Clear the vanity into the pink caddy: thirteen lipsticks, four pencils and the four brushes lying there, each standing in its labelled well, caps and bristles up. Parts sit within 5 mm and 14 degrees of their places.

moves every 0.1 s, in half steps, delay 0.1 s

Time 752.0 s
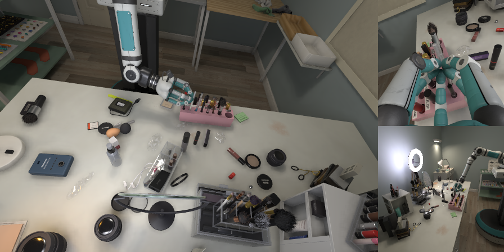C553 R523631383595525482470591473006t500488645i512497646m507509644r494508644l491496644e452524439

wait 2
Rt500503498i493502496m497497498r503496497l503502498
Rt500499499i498500498m500501500r500501499l498500500
Rt500494501i505498500m504506502r496507501l492498502
Rt500493502i507498501m505508503r495508502l490498503
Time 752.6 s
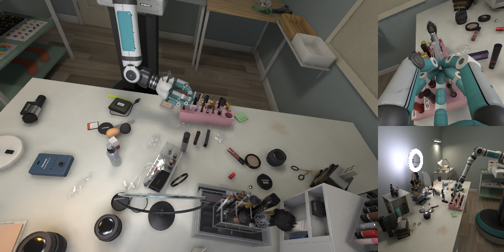C553 R523631383595526482470591473008t500486645i513495646m507509644r493509644l489496644e452524439

Rt500493502i507498501
Rt500494501i504499501
Rt500497501
Rt500501500
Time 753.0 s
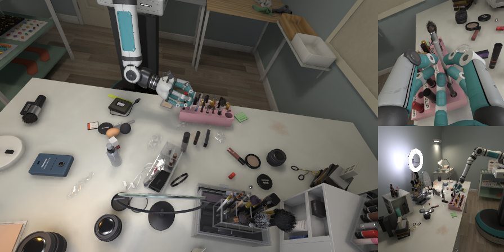C553 R523631383595526482470591473024t500478647i520494646m511516646r489516646l481494646e452524439

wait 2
R481488506
R462480507
R458468499499498502500
R464462491492494504500t500498500i501500500m501502500r498502500l498499500
